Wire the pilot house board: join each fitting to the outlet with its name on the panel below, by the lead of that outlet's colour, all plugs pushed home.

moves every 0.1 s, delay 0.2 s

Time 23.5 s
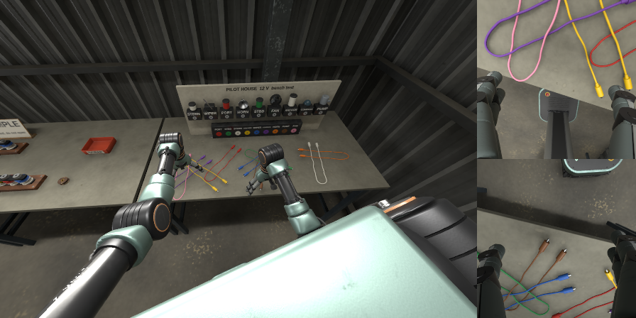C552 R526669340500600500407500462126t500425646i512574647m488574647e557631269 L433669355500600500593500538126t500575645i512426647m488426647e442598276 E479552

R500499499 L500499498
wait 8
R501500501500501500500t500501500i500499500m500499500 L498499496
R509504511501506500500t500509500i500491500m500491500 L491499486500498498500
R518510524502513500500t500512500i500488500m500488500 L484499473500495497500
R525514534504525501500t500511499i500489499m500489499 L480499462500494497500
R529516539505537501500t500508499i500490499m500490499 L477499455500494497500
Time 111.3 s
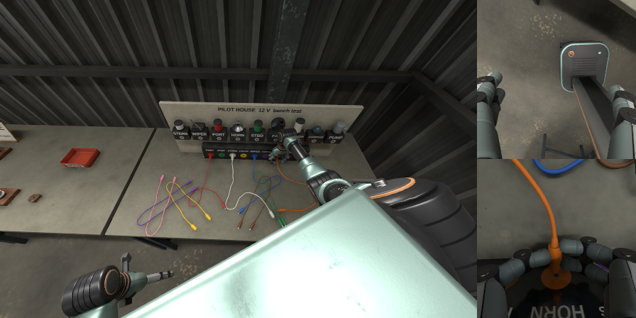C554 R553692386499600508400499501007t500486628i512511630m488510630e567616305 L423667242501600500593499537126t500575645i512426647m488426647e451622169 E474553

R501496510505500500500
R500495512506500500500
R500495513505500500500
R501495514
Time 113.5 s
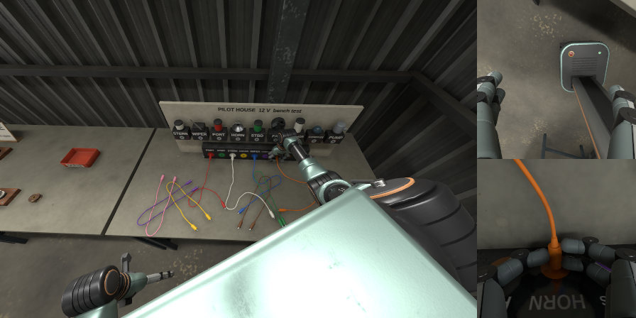C554 R553692390500599515400500501013t500483629i512513631m488513632e568616304 L423667242501600500593499537126t500575645i512426647m488426647e451622169 E474553

Rt500497500i500506500
Rm500502500
hold
R500492495
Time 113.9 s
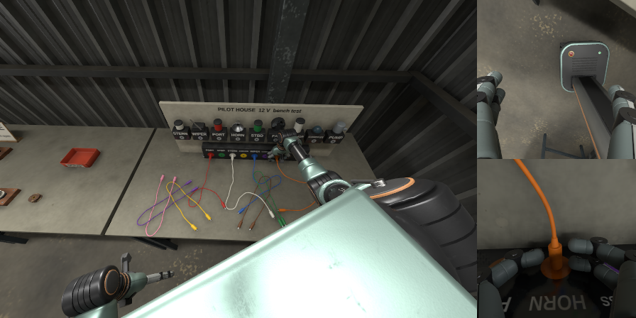C554 R553692389500599515400500501027t500478629i512521630m488521631e568616304 L423667242501600500593499537126t500575645i512426647m488426647e451622169 E474553

R500481489t500500501
R499474478500507500500
R499471466500520500500
R499476457500531500500
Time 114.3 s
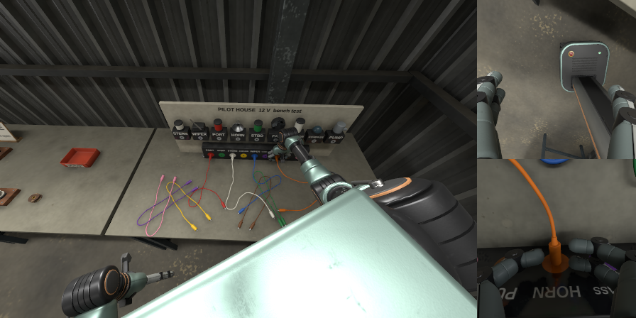C554 R553687386500599516400500502027t500478629i512521630m488521631e571617302 L423667242501600500593499537126t500575645i512426647m488426647e451622169 E474553

R499484455500537500500
R498493456499540501500
R498497459499542501500
R498499461499543500500
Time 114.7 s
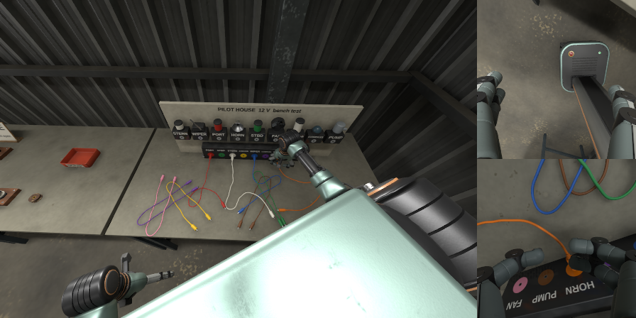C554 R553678370507599514411500546027t500478630i512521630m488521631e581619290 L423667242501600500593499537126t500575645i512426647m488426647e451622169 E474553

R498499462499544500500
R499499463500543500500
R499500464500543500500
R499500464499543500500
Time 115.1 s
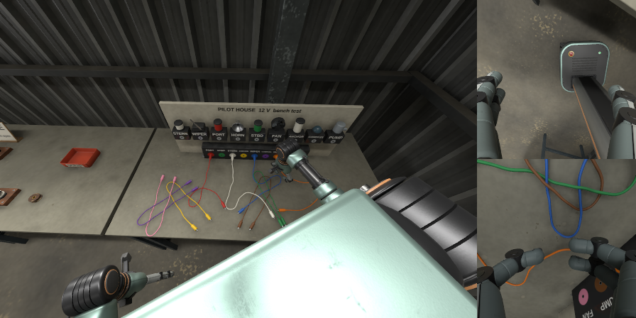C554 R553678353513599507455500589027t500478630i512521630m488521631e584621281 L423667242501600500593499537126t500575645i512426647m488426647e451622169 E474553

R499500464499543501500
R499501464500543500500
R500501463500543500500
R500502460500543500500
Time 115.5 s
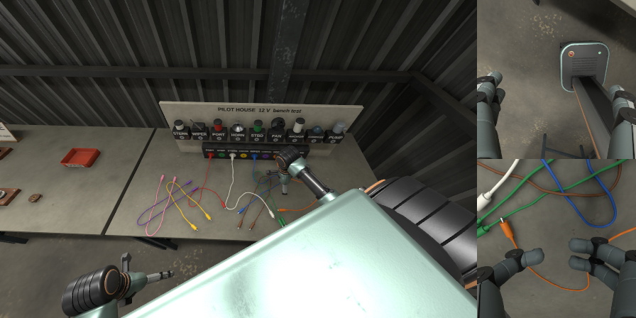C554 R553679338514599498516500599027t500478630i512521630m488521631e587621273 L423667242501600500593499537126t500575645i512426647m488426647e451622169 E474553

R500504458500543500500
R499505454499542501500
R499506452499539501500
R499508455500530500500
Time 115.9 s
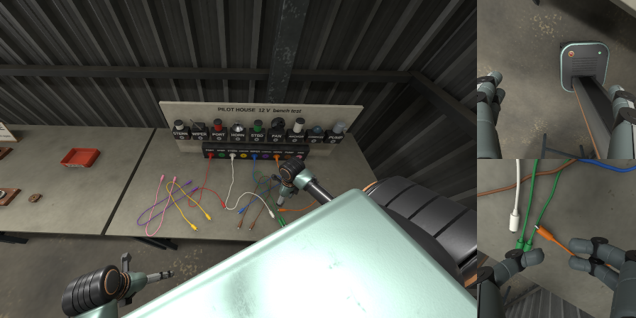C554 R552680320510599490571500570027t500478630i512521630m488521631e593619264 L423667242501600500593499537126t500575645i512426647m488426647e451622169 E474553

R499510463500517500500
R499508476500506500500
R499504489
R499500498500500500500
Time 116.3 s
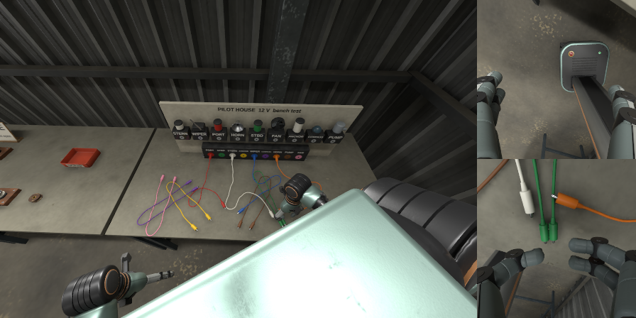C554 R552684303505599487592500540027t500478630i512521630m488521631e599614252 L423667243501600500593499537126t500575645i512426647m488426647e451622170 E474553

hold
hold
R505508495501501500500
R509516489502502501500
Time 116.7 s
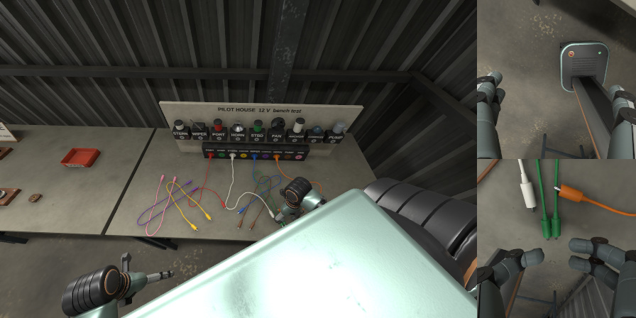C554 R552684302506599487592500540027t500478630i512521630m488521631e599614249 L423667242501600500593499537126t500575645i512426647m488426647e451622169 E474553

R512524484503503501500
R511528485504503502500
R506526491
R502520498
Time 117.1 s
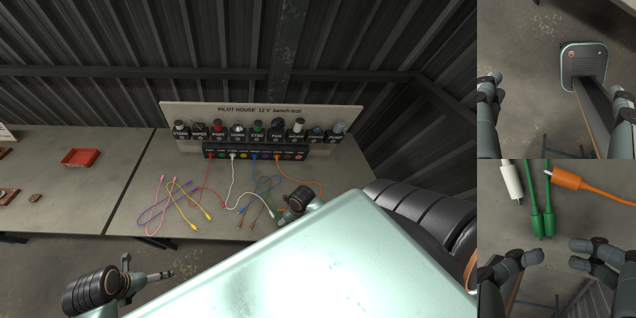C554 R556692297504599490593500537027t500478630i512521630m488521631e600612245 L423667242501600500593499537126t500575645i512426647m488426647e451622170 E474553

R498511505
R496503510
R495500512
R495500511
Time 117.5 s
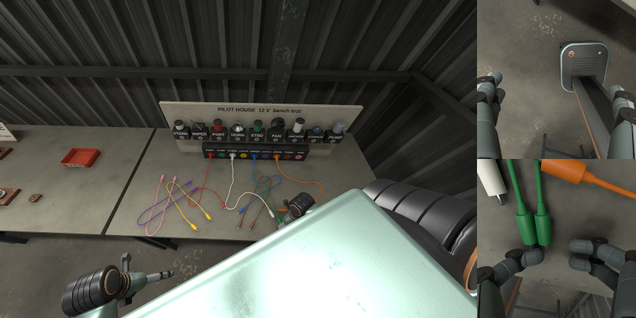C554 R557700297503600491593501536027t500478630i512521630m488521631e598613241 L423667243501600500593499537126t500575645i512426647m488426647e451622170 E474553

R495500511
R496499511
R496499512
R496500511t500501499
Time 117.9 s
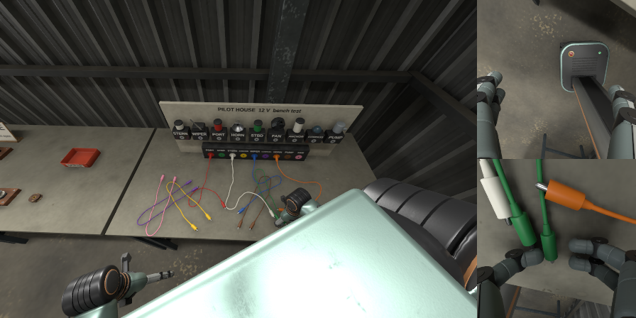C554 R554700302503600491593501536027t500478630i512521630m488521631e595616244 L423667242501600500593499537126t500575645i512426647m488426647e451622170 E474553

hold
R500500500
hold
Ri500500501
